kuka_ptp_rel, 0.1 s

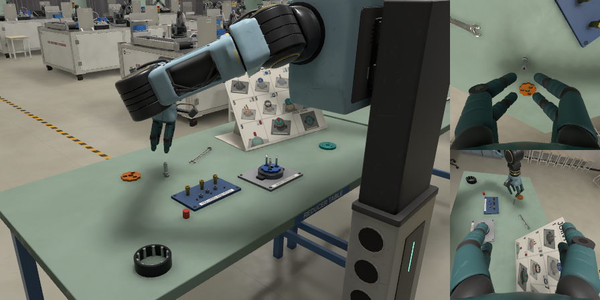R joints 1 65 18 125 -69 74 -141, 419 -217 345, 30 76 -58, 95 -22 21, 112, tips 19 -66 131, 19 66 131, -19 66 131, -19 -66 131. L joints 57 45 -70 100 57 -90 5, 498 211 105, 14 10 -99, -69 72 -2, 26, tips 19 21 131, 19 -21 131, -19 -21 131, -19 21 131. Torso joints 772. Base. Camera -420 846 525, 67 -65 -37, -70 -72 -1

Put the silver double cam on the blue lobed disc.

L: PTP_REL {A1 -0.02, A2 -0.09, A3 -0.01, A4 -0.07, A5 -0.05, A6 0.01, A7 0.01}
L: GRIP(25.7)
